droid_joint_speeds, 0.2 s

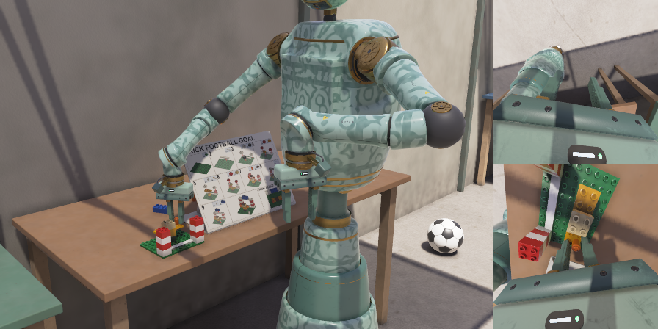R joints 45 30 -69 74 79 -88 17, 452 -216 68, -1 0 -100, 76 -65 -1, 22. L joints 35 69 -50 126 101 -108 -15, 327 322 250, 0 1 -100, 98 -17 0, 51. Torso joints 458. Base. Camera 923 1257 692, -42 -86 -28, -90 44 -1

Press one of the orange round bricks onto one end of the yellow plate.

[0.04, 0.08, 0.01, 0.19, 0.09, -0.15, 0.13, 0.69, 0.00, 0.00, 0.00, 0.01, 0.00, 0.00, 0.00, 0.54, 0.000, 0.000, 0.000, 0.00]
